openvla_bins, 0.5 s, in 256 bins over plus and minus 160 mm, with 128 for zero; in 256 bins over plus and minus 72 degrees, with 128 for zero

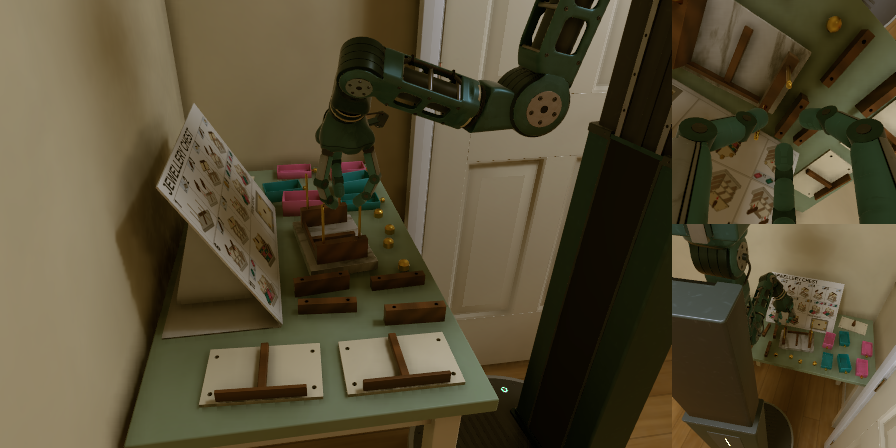R 13 -48 836, -2 87 49, 27 47 -84, 33, tips 0 -26 152, 22 12 152, -21 12 152. Base. Camera 1331, -1 -87 -49

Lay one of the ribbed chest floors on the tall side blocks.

135 176 78 128 84 102 58 128 128 128 128 128 128 126 128 128 128 128 128
